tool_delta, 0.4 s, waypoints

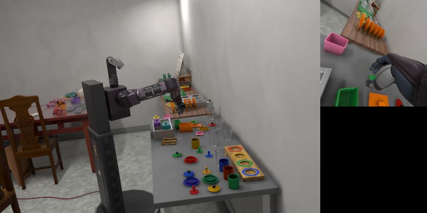R 90 648 2183, -1 100 3, 45 -3 89, 25, tips 12 20 105, 20 59 106, 5 58 105, -8 34 56, -18 32 50. Base. Camera 752, -3 25 97, 99 11 0

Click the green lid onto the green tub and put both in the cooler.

R427553537500500443500t500500500i500501500m500501500r500500499l501500499
